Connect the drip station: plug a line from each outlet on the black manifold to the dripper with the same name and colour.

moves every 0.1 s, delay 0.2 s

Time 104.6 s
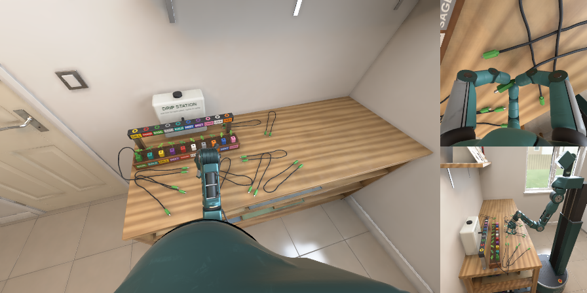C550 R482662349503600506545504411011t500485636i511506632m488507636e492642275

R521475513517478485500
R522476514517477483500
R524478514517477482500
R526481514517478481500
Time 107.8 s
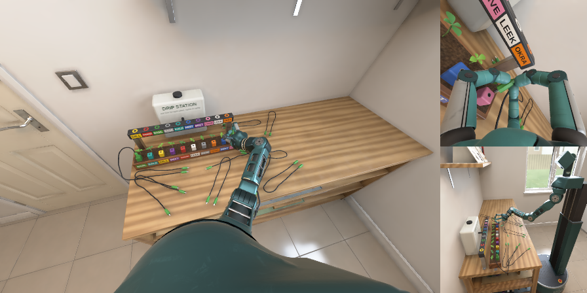C550 R515643405475521595581451532010t500485637i509505632m488507637e517628296

R500506499
R501505499
R501504497
R501503494t500508495i499499499m510494493
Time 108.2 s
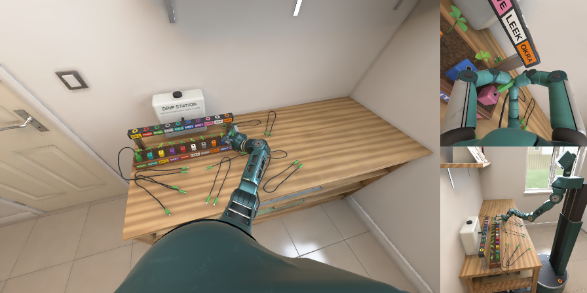C550 R515646405475521595581452532010t500485637i509505632m488507637e517628296

R501502493t500507496i500500499m509495494
R502505491t500508495i498499499m511494492
R503506490t500509493i497498498m512493490
R503508489t500511492i496498497m514492488
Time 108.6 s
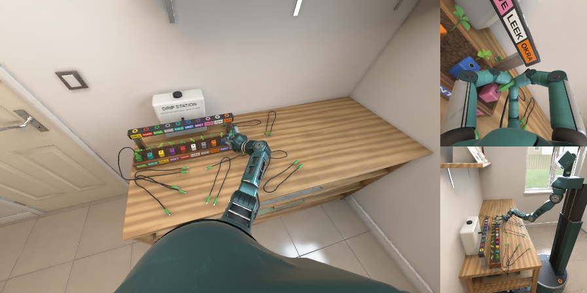C550 R516646403475520595581451532009t500485637i509505631m488507637e517629295

R503511491t500513491i494496497m517490486
R502515493t500514490i494496497m518489484
R502518493t500515489i494496498m519489483
R502520494t500516489m520489483
